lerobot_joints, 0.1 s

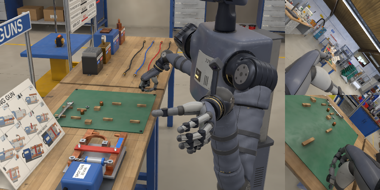R joints -39 22 78 87 73 -76 -58, 89 -668 36, 0 0 -100, 97 -22 0, 5, tips 18 32 106, 18 60 108, 6 45 63, -10 42 56, -22 42 51. L joints 21 21 31 141 -6 -74 94, 462 489 501, 100 7 4, 8 -99 -11, 96, tips 15 12 123, 21 -106 124, 4 -106 125, -13 -107 122, -28 -104 102. Torso joints 774. Base. Camera 737 1124 872, -30 -86 -41, -95 33 -1
{"right_j1.pos": -38.5, "right_j2.pos": 21.7, "right_j3.pos": 78.0, "right_j4.pos": 86.7, "right_j5.pos": 73.3, "right_j6.pos": -75.9, "right_j7.pos": -58.4, "right_grip.pos": 6, "right_thumb_x.pos": 17.9, "right_thumb_y.pos": 32.3, "right_thumb_z.pos": 106.2, "right_index_x.pos": 18.0, "right_index_y.pos": 60.2, "right_index_z.pos": 107.8, "right_middle_x.pos": 6.4, "right_middle_y.pos": 45.1, "right_middle_z.pos": 62.8, "right_ring_x.pos": -10.1, "right_ring_y.pos": 42.5, "right_ring_z.pos": 56.1, "right_little_x.pos": -21.8, "right_little_y.pos": 41.8, "right_little_z.pos": 51.0, "left_j1.pos": 20.5, "left_j2.pos": 21.2, "left_j3.pos": 30.5, "left_j4.pos": 140.6, "left_j5.pos": -6.0, "left_j6.pos": -74.4, "left_j7.pos": 93.9, "left_grip.pos": 100, "left_thumb_x.pos": 15.0, "left_thumb_y.pos": 12.0, "left_thumb_z.pos": 123.1, "left_index_x.pos": 21.1, "left_index_y.pos": -105.6, "left_index_z.pos": 124.2, "left_middle_x.pos": 4.0, "left_middle_y.pos": -106.2, "left_middle_z.pos": 125.3, "left_ring_x.pos": -12.6, "left_ring_y.pos": -106.9, "left_ring_z.pos": 121.5, "left_little_x.pos": -28.2, "left_little_y.pos": -104.4, "left_little_z.pos": 102.2, "t1.pos": 774.1, "forward.pos": 0.0, "left.pos": 0.0, "turn_left.pos": 0.0}

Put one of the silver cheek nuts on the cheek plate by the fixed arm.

{"right_j1.pos": -38.8, "right_j2.pos": 21.8, "right_j3.pos": 78.3, "right_j4.pos": 87.1, "right_j5.pos": 73.5, "right_j6.pos": -76.3, "right_j7.pos": -57.9, "right_grip.pos": 0, "right_thumb_x.pos": 17.8, "right_thumb_y.pos": 36.1, "right_thumb_z.pos": 103.9, "right_index_x.pos": 19.1, "right_index_y.pos": 53.2, "right_index_z.pos": 104.5, "right_middle_x.pos": 6.4, "right_middle_y.pos": 45.4, "right_middle_z.pos": 62.4, "right_ring_x.pos": -10.3, "right_ring_y.pos": 42.6, "right_ring_z.pos": 56.1, "right_little_x.pos": -21.6, "right_little_y.pos": 42.3, "right_little_z.pos": 50.4, "left_j1.pos": 20.5, "left_j2.pos": 21.2, "left_j3.pos": 30.5, "left_j4.pos": 140.6, "left_j5.pos": -5.9, "left_j6.pos": -74.4, "left_j7.pos": 93.9, "left_grip.pos": 100, "left_thumb_x.pos": 15.0, "left_thumb_y.pos": 11.9, "left_thumb_z.pos": 123.1, "left_index_x.pos": 21.1, "left_index_y.pos": -105.6, "left_index_z.pos": 124.2, "left_middle_x.pos": 4.0, "left_middle_y.pos": -106.2, "left_middle_z.pos": 125.3, "left_ring_x.pos": -12.6, "left_ring_y.pos": -106.9, "left_ring_z.pos": 121.5, "left_little_x.pos": -28.2, "left_little_y.pos": -104.4, "left_little_z.pos": 102.2, "t1.pos": 774.1, "forward.pos": 0.1, "left.pos": -0.1, "turn_left.pos": 0.0}
